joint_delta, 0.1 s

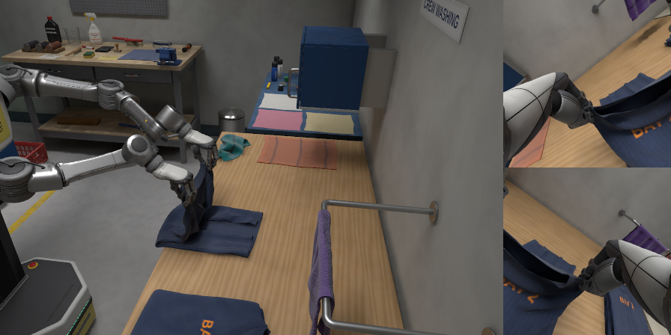R joints 72 28 -66 64 33 -61 66, 895 -116 1000, 21 -2 -98, 97 -9 21, 0, tips 16 38 135, 25 52 135, 9 55 137, -11 52 132. L joints 78 29 -75 57 46 -46 57, 919 99 1002, 22 -3 -98, -97 9 -22, 0, tips 16 -39 135, 25 -52 135, 9 -54 136, -11 -51 131. Torso joints 743. Base. Camera 1242 -1137 1749, -11 85 -51, 99 13 1

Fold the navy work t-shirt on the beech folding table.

R512462493405531541459501t505539482i494481490m496485492r500501500 L515435492364573537414500t505462482i495519490m496513493r500500500 B500500500
